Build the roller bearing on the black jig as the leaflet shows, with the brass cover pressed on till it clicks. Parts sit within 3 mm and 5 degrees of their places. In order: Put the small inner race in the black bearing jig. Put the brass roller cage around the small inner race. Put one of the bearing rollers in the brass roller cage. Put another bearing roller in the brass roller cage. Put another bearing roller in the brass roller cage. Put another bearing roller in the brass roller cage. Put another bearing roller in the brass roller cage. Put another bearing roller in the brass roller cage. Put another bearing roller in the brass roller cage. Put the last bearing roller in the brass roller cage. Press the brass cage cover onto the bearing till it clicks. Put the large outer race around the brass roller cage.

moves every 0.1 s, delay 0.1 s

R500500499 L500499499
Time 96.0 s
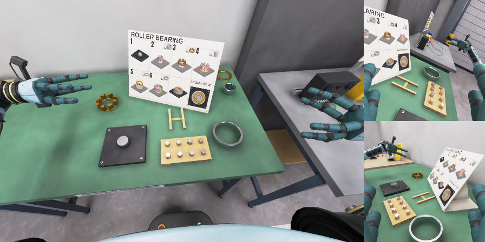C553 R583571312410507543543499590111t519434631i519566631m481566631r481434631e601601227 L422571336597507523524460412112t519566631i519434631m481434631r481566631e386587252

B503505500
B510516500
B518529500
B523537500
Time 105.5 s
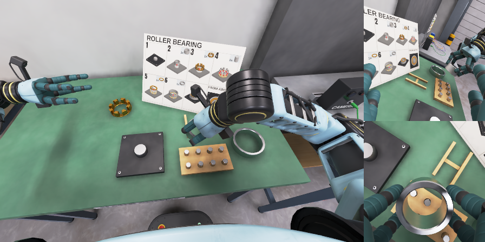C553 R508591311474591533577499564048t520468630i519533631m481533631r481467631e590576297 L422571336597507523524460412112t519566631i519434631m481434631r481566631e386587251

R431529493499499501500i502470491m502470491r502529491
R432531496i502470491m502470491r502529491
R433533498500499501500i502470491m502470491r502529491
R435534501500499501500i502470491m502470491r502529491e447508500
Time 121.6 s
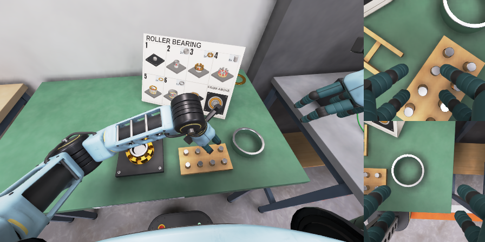C553 R582564308495595530599500516078t519452631i519547631m481547631r481453631e625541234 L522610314531592525564500423034t518525631i519475630m481475631r481525631e432587289

L552519502503506496500r500502500
L535522501503505497500
L520522500502504497500i500499500m500499500
L508516499
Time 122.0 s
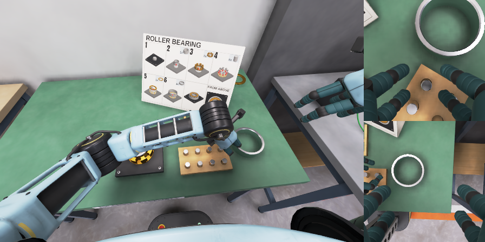C553 R582563308495595530599500516078t519452631i519547631m481547631r481453631e624541234 L538615315534590526559500419036t518526631i519474631m481474631r481526631e445587289

L502509500
L500504500501501499500
hold
L499500499
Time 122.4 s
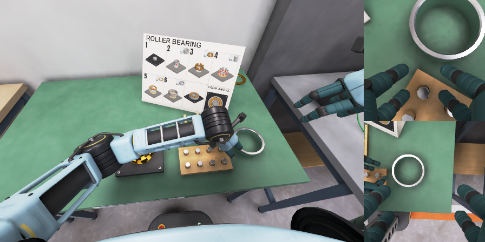C553 R582563308495595530599500516078t519452631i519547631m481547631r481453631e625541234 L540618315536590526558500418037t518526631i519474631m481473631r481526631e446588288

hold
L498504499t500488500i500512500m500512500r500489500
L498512500
L498515500t500489500i500511500m500512500r500489500
L499512500t500496498i500506498m500506498r500494498
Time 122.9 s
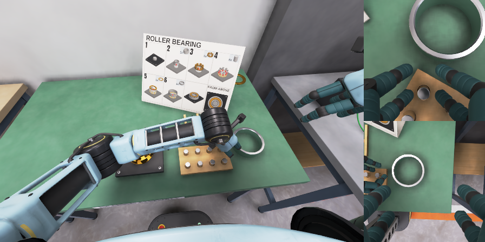C553 R582563308495595530599500516078t519452631i519547631m481547631r481453631e625541234 L539621315536590526558500418018t518516631i519483631m481483631r481518631e445589288

L499507500t500498500i500503500m500503500r500496500
Lt500496498i500506498m500507497r500494498
Lt500492497i500512495m500514494r500487495
Lt500488495i500517492m500520491r500481492
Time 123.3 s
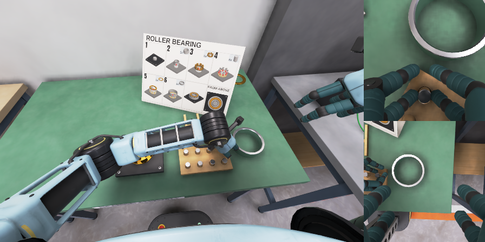C553 R582563308495595530599500516078t519452631i519547631m481547631r481453631e625541234 L539623315536589526558500418009t518513630i519487630m481485631r481516631e445589288

Lr500481492
Lt500497499i500505498m500515494r500485494
L499498499t500506503i500492504m500500501r500498501
L499491499t500507503i500491504
L498482499t500505502i500493503r500497500
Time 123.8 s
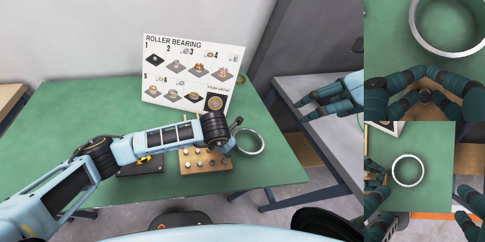C553 R582563308495595530599500516078t519452631i519547631m481547631r481453631e625541234 L539623315536590526558500418001t518509630i519492629m481485631r481516631e445589288

L492467498m500503500r500496500e499492505
L483456498500501500500m500504499r500495499
L465457497
L448466497500501500500m500505498r500495498
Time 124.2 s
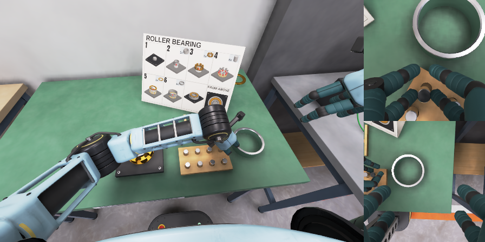C553 R582564308495595530599500516078t519452631i519547631m481547631r481453631e624541234 L537615315537589526557500418010t518513631i519487631m481484632r481515632e444587289

L434478497500502500500r500495498e446501496
L428487497m500506498r500494498e439504489
L425493496r500494498e436504482
L425495496499501501500m500507498e435501477
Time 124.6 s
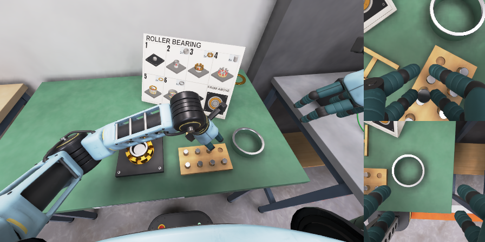C553 R582563308495595530599500516078t519452631i519547631m481547631r481453631e625541234 L517606314538589526556500417010t518513631i519487631m481485632r481515632e424587287

L425498496499502501500r500494497e435498472
L425499496m500507497r500493497e435494466
L425502496500502501500m500508497e436491460
L425503496
